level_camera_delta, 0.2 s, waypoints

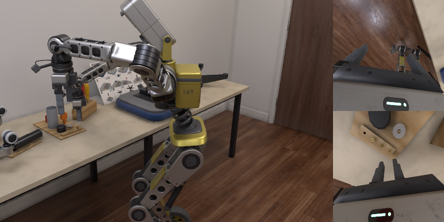R -470 782 1781, 1 100 0, -12 0 99, 24. L -341 441 1122, 0 100 0, -3 0 100, 110. Base. Camera 1528, 1 38 93, 100 -2 0

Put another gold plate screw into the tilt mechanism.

R460502473500486501500
